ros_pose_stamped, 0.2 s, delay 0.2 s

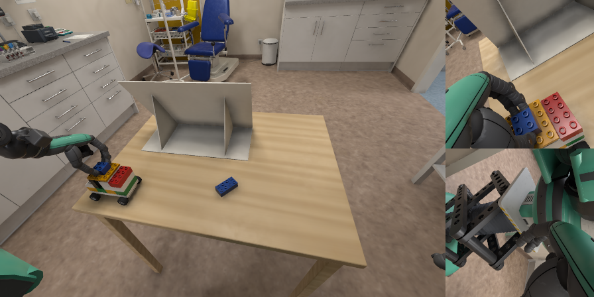R 268 -161 240, 6 48 -88, -99 11 0, 76, tips 15 1 124, 24 92 125, 6 92 125, -10 40 66, -21 39 60. L 387 502 117, 4 -18 -98, -99 -11 -2, 25, tips 17 -24 124, 24 -65 125, 7 -64 124, -10 -43 56, -22 -42 51. Base. Head 20 32. Camera 172 28 489, 68 29 -68, 34 -94 -7
right_pose: {position: {x: 0.2684, y: -0.1614, z: 0.2397}, orientation: {x: -0.647, y: 0.721, z: 0.164, w: 0.185}}
right_gripper: {position: 0.0758}
right_thumb: {thumb_x: 0.0145, thumb_y: 0.0011, thumb_z: 0.1239}
right_index: {index_x: 0.0238, index_y: 0.0921, index_z: 0.1252}
right_middle: {middle_x: 0.0061, middle_y: 0.0917, middle_z: 0.1252}
right_ring: {ring_x: -0.0095, ring_y: 0.0401, ring_z: 0.0663}
right_little: {little_x: -0.0215, little_y: 0.0393, little_z: 0.0596}
left_pose: {position: {x: 0.3867, y: 0.5017, z: 0.1173}, orientation: {x: 0.742, y: -0.664, z: 0.076, w: 0.055}}
left_gripper: {position: 0.0254}
left_thumb: {thumb_x: 0.0168, thumb_y: -0.0244, thumb_z: 0.1242}
left_index: {index_x: 0.0238, index_y: -0.0651, index_z: 0.1250}
left_middle: {middle_x: 0.0069, middle_y: -0.0644, middle_z: 0.1243}
left_ring: {ring_x: -0.0098, ring_y: -0.0429, ring_z: 0.0561}
left_little: {little_x: -0.0220, little_y: -0.0420, little_z: 0.0510}
base: {forward: 0.0000, left: 0.0000, turn_left: 0.000}
head: {pan: 0.349, tilt: 0.550}

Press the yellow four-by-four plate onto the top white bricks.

right_pose: {position: {x: 0.2703, y: -0.1594, z: 0.2397}, orientation: {x: -0.647, y: 0.721, z: 0.163, w: 0.184}}
right_gripper: {position: 0.0760}
right_thumb: {thumb_x: 0.0146, thumb_y: 0.0012, thumb_z: 0.1239}
right_index: {index_x: 0.0239, index_y: 0.0923, index_z: 0.1252}
right_middle: {middle_x: 0.0061, middle_y: 0.0924, middle_z: 0.1251}
right_ring: {ring_x: -0.0095, ring_y: 0.0401, ring_z: 0.0664}
right_little: {little_x: -0.0214, little_y: 0.0396, little_z: 0.0589}
left_pose: {position: {x: 0.3854, y: 0.5027, z: 0.0941}, orientation: {x: 0.743, y: -0.665, z: 0.058, w: 0.049}}
left_gripper: {position: 0.0103}
left_thumb: {thumb_x: 0.0195, thumb_y: -0.0556, thumb_z: 0.1131}
left_index: {index_x: 0.0213, index_y: -0.0511, index_z: 0.1203}
left_middle: {middle_x: 0.0053, middle_y: -0.0494, middle_z: 0.1182}
left_ring: {ring_x: -0.0099, ring_y: -0.0427, ring_z: 0.0560}
left_little: {little_x: -0.0217, little_y: -0.0421, little_z: 0.0510}
head: {pan: 0.347, tilt: 0.552}
